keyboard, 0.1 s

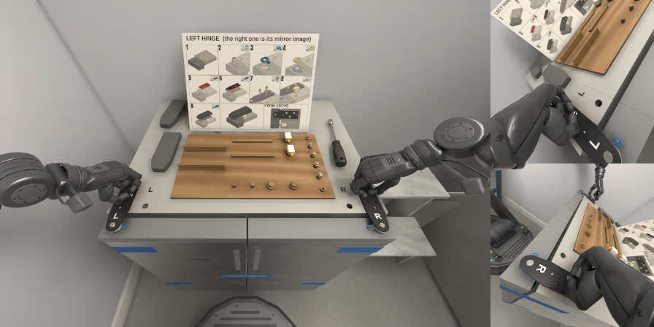R 317 459 286, -4 100 -1, -100 -4 6, 0, tips 17 35 106, 19 55 109, 6 45 66, -10 42 59, -21 41 53. L -310 460 286, 1 100 3, -46 3 -89, 0, tips 17 -36 106, 19 -56 108, 7 -44 64, -10 -42 57, -21 -41 52. Base. Head 0 43. Camera 465, 0 76 65, 100 0 0

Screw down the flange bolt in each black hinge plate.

R> d1 w1 e8 thumb 0 1 -1 index 0 -1 -1 middle 0 0 -2 ring -1 0 -1 L> d1 e7
